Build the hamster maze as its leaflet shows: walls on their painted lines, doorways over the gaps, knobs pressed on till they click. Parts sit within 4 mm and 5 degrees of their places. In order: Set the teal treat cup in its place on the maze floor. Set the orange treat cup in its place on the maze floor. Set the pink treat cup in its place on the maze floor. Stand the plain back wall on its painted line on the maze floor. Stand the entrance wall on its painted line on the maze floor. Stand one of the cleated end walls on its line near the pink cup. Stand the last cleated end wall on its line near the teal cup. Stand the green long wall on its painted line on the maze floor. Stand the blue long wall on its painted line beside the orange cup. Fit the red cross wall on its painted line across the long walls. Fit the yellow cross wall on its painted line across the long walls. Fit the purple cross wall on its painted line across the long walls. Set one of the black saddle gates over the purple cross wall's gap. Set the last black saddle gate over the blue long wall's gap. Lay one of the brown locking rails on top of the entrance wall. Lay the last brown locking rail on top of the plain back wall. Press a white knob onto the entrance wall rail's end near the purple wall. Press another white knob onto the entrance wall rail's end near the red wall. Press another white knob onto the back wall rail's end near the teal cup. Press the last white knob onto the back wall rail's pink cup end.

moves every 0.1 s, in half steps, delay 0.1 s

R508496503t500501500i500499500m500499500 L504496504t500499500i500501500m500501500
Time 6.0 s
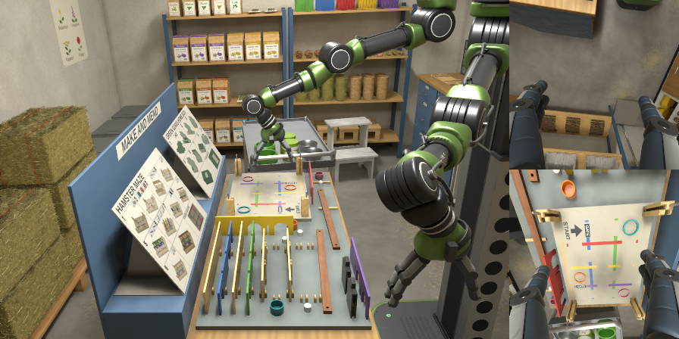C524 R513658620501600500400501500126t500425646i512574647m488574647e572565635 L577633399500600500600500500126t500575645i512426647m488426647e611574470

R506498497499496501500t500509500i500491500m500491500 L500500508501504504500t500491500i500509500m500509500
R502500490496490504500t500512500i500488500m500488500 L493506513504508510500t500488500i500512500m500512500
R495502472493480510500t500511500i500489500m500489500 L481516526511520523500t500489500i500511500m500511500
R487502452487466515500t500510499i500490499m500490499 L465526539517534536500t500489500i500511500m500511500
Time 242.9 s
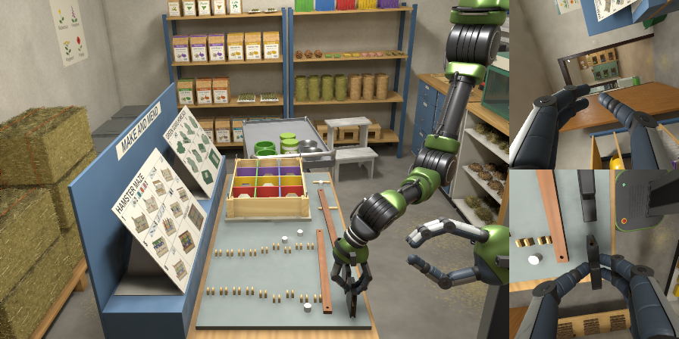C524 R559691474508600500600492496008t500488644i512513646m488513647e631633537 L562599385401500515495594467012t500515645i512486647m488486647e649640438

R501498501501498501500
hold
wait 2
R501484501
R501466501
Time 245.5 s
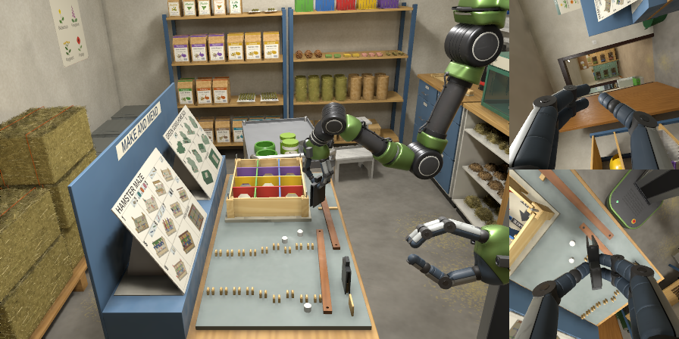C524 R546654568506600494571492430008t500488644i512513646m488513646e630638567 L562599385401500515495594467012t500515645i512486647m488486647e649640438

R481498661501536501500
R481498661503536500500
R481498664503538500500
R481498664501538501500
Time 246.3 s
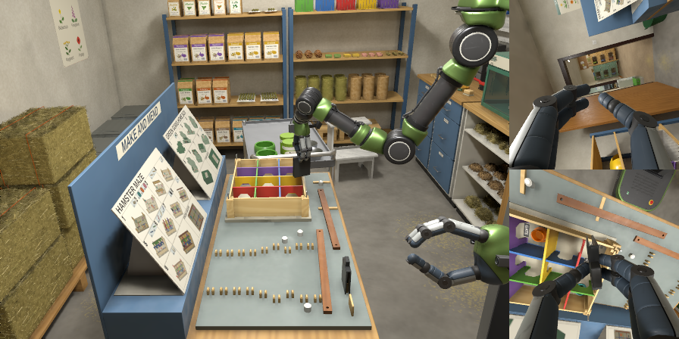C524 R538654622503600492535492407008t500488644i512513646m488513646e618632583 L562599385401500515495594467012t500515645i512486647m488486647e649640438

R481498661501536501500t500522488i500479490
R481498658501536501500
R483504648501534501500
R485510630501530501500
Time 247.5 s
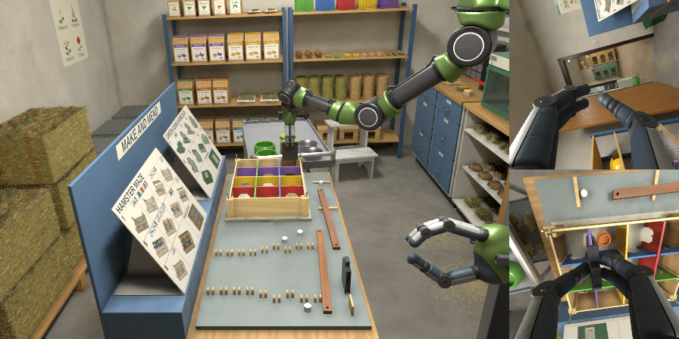C524 R532659671500600493497493400008t500487644i512513646m488513646e602611609 L562599385401500515495594467012t500515645i512486647m488486647e649640438

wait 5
R503498497
hold
hold
hold
R504502499499502501500
R504508499497502503500
R504518502496502501500
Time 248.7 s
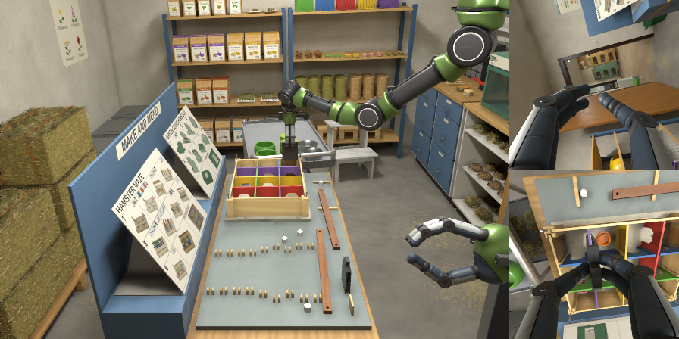C524 R532659671499600492496492400008t500487644i512513646m488513646e602612608 L562599385401500515495594467012t500515645i512486647m488486647e649640438

R504524502496502501500
R504522502
R503518500
R503514500
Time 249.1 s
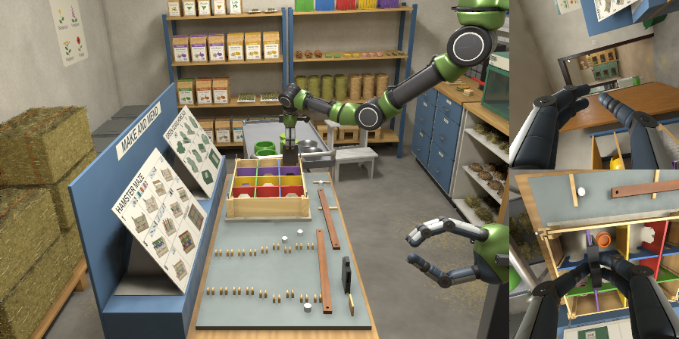C524 R532663671499600490495490401008t500487644i512513646m488513646e602611609 L562599385401500515495594467012t500515645i512486647m488486647e649640438

R503514500t500522489
R504516499
R501516499
R501516499
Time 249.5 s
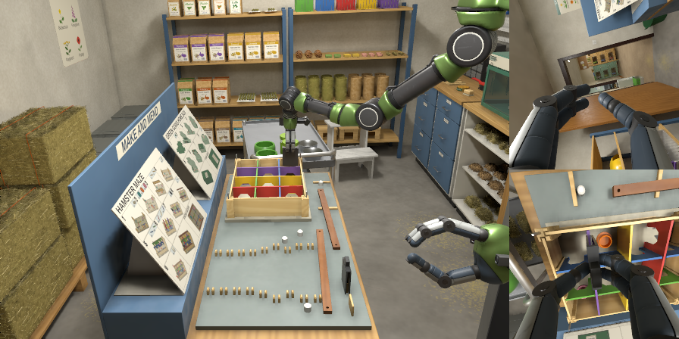C524 R532666671499600490495490401008t500487644i512513646m488513646e603612609 L562599385401500515495594467012t500515645i512486647m488486647e649640438

R501516499
R503516497
R501514499
R501508499
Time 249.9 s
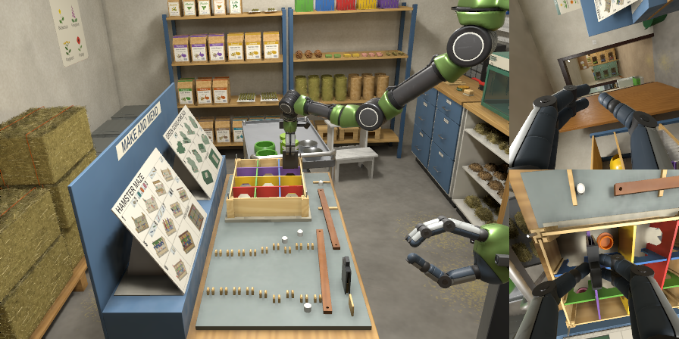C524 R532669671499600490495490401008t500487644i512513646m488513646e603612609 L562599385401500515495594467012t500515645i512486647m488486647e649640438

hold
hold
hold
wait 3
R503510500
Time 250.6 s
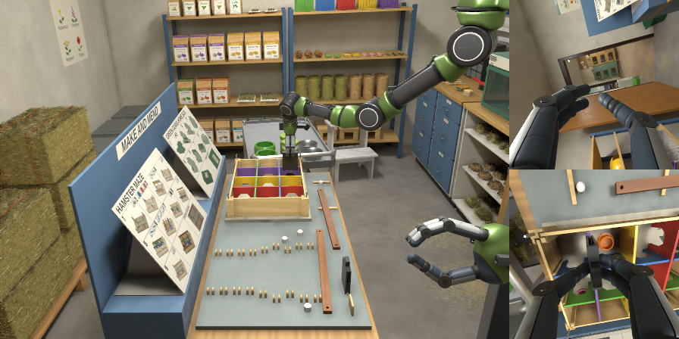C524 R532670671499600490495490401008t500487644i512513646m488513646e603612609 L562599385401500515495594467012t500515645i512486647m488486647e649640438

R503524500499500501500
R503538500
R501548501499498501500t500521490m500478490
R501554499
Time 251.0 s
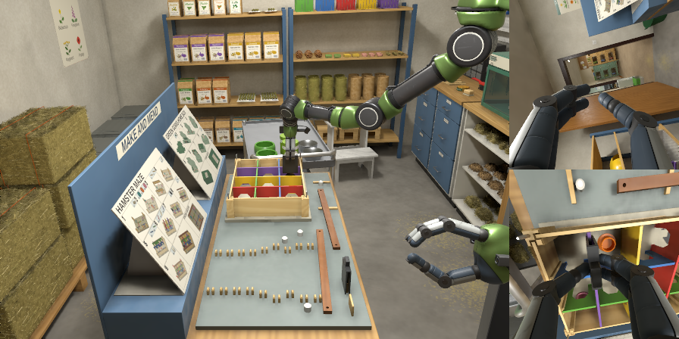C524 R532675671498599490495490401008t500487644i512513646m488513646e603611609 L562599385401500515495594467012t500515645i512486647m488486647e649640438

R501554499
R503544497
R501532499
R503520500
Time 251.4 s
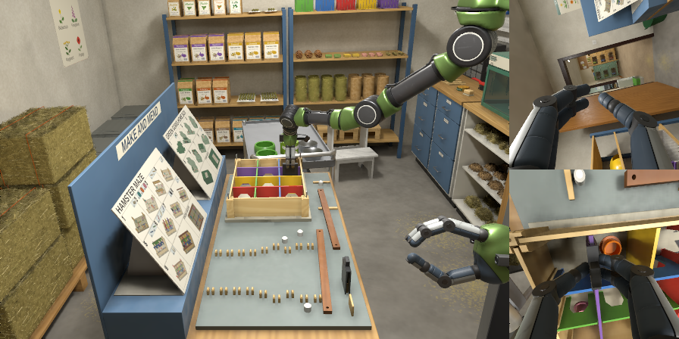C524 R532685671499599489496489401008t500487645i512513646m488512646e601609610 L562599385401500515495594467012t500515645i512486647m488486647e649640438

R503510500
R504504499
hold
hold
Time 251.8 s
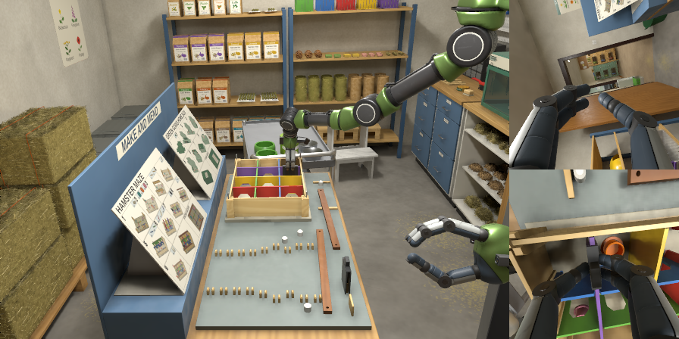C524 R532687671498599489496489401008t500487645i512513646m488512646e601608611 L562599385401500515495594467012t500515645i512486647m488486647e649640438

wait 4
Rt500511495i500489495m500489495
R501498499t500499500i500499500m500499500
Rt500499500i500501500m500501500
Rt500498500i500503500m500503500
R503498500t500497500i500504500m500504500
Rt500493500i500507500m500507500
hold
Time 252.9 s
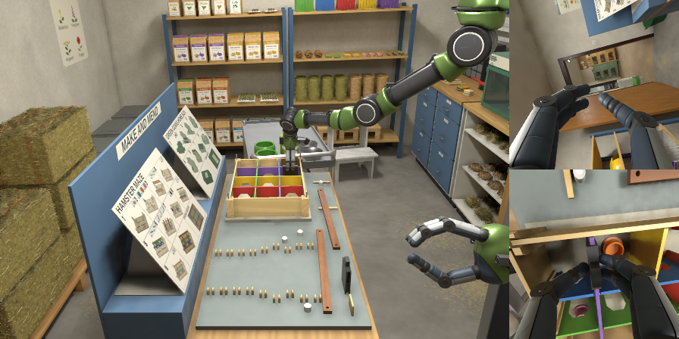C524 R532687671498599489496489401014t500484645i512515646m488515647e601608611 L562599385401500515495594467012t500515645i512486647m488486647e649640438

hold
hold
R503484497i500499500m500499500
R503468497t500501501i500499500m500499500
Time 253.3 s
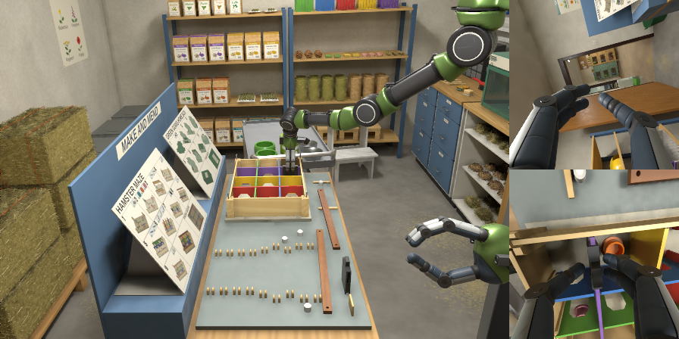C524 R532687671498599489496489401026t500478645i512521646m488521647e601609611 L562599385401500515495594467012t500515645i512486647m488486647e649640438

R503440497
R504422493
R506424475500494500500
R510442449500488500500
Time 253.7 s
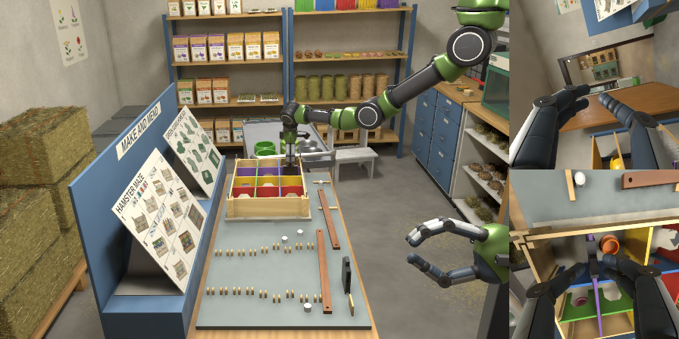C524 R532676671498599490496490401024t500479646i512520646m488520647e603613608 L562599385401500515495594467012t500515645i512486647m488486647e649640438

R514466416500478500500
R520484387500470500500
R522496363500464500500
R524498351500462500500
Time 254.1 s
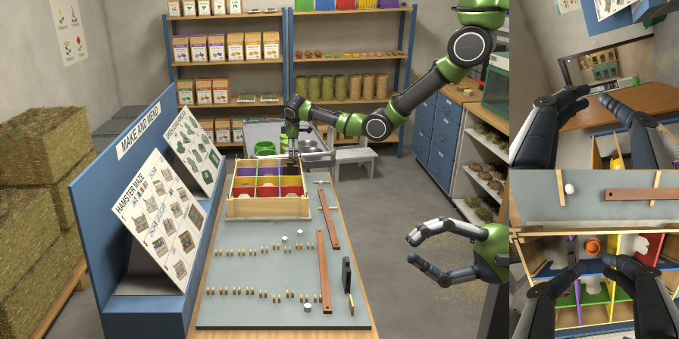C524 R534671658499599490507490401024t500479646i512520646m488520647e609621601 L562599385401500515495594467012t500515645i512486647m488486647e649640438

R526498347500460500500
R526500347499460499500
R526500347499460499500
R524500345499460499500
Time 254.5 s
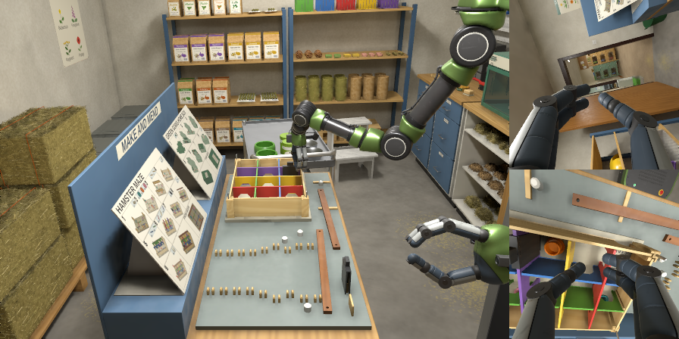C524 R538671632501600491531491405024t500479646i512520646m488520647e620632586 L562599385401500515495594467012t500515645i512486647m488486647e649640438

R524500345500460500500
R526500347500460500500
R526500347500460500500
R524498348500460500500
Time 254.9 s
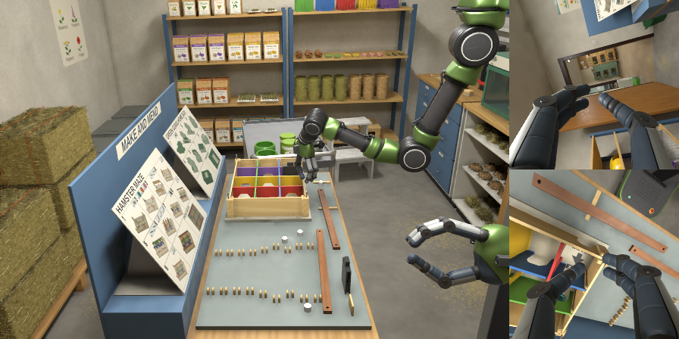C524 R543671601504600493556491417024t500479646i512520646m488520647e633639573 L562599385401500515495594467012t500515645i512486647m488486647e649640438

R524500348500460500500
R524500348497460500500
R526500347497460500500
R526498347497460500500
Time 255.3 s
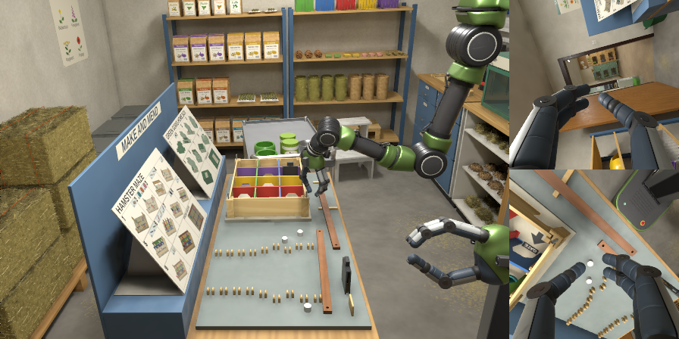C524 R548671573506600494574492434024t500479646i512520646m488520647e640641567 L562599385401500515495594467012t500515645i512486647m488486647e649640438

R524498348500460500500
R524500348500460500500
R524500348499460501500
R524500348499460501500
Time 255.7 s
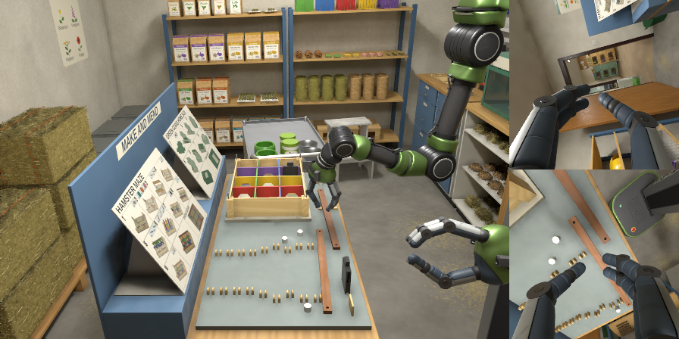C524 R552671550507600497587492451024t500479646i512520646m488520647e642641564 L562599385401500515495594467012t500515645i512486647m488486647e649640438

R524498348497460500500
R524500348499462499500
R523502352497462500500
R522510361499464501500
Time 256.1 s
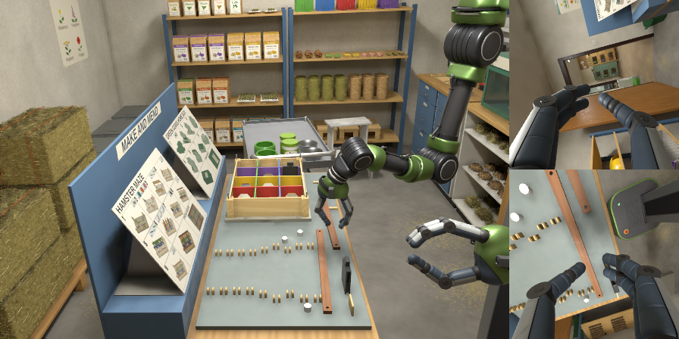C524 R556671522507600498596492474024t500479646i512520646m488520647e641640558 L562599385401500515495594467012t500515645i512486647m488486647e649640438

R519526386499470501500
R515542417499478501500
R510544452497488500500
R505536479497494500500
